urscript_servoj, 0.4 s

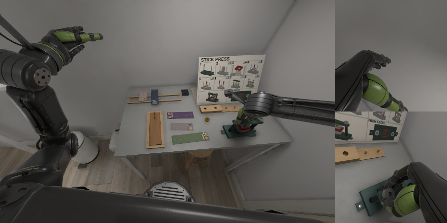R joints 110 59 -125 123 53 -82 113, 450 -312 122, -1 0 -100, 74 -68 -1, 19, tips 16 27 124, 23 61 125, 6 62 125, -10 40 63, -21 39 56. L joints 38 35 8 137 25 -88 111, 492 299 457, 85 -53 -5, -53 -85 4, 96, tips 15 12 123, 21 -106 124, 4 -106 125, -13 -107 122, -28 -104 102. Torso joints 464. Base. Camera 99 7 577, 63 6 -78, 10 -100 0
servoj([1.9133, 1.0338, -2.1771, 2.1451, 0.9232, -1.4233, 1.9663]) # right
rq_move(205) # right
set_thumb([0.016, 0.027, 0.124]) # right
set_index([0.023, 0.061, 0.125]) # right
set_middle([0.006, 0.062, 0.125]) # right
set_ring([-0.010, 0.040, 0.063]) # right
set_little([-0.021, 0.039, 0.056]) # right
servoj([0.6710, 0.6190, 0.1466, 2.3920, 0.4360, -1.5351, 1.9349]) # left
rq_move(0) # left
set_thumb([0.015, 0.012, 0.123]) # left
set_index([0.021, -0.106, 0.124]) # left
set_middle([0.004, -0.106, 0.125]) # left
set_ring([-0.013, -0.107, 0.122]) # left
set_little([-0.028, -0.104, 0.102]) # left
set_torso([0.464])
set_base([0.000, 0.000, 0.0000])

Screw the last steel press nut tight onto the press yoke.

servoj([1.8603, 0.9307, -2.1164, 2.0703, 1.0473, -1.6023, 2.2345]) # right
rq_move(247) # right
set_thumb([0.018, 0.055, 0.114]) # right
set_index([0.021, 0.046, 0.119]) # right
set_middle([0.005, 0.046, 0.118]) # right
set_ring([-0.010, 0.040, 0.060]) # right
set_little([-0.021, 0.040, 0.053]) # right
servoj([0.6714, 0.6197, 0.1475, 2.3949, 0.4369, -1.5376, 1.9358]) # left
set_base([0.000, 0.000, 0.0001])
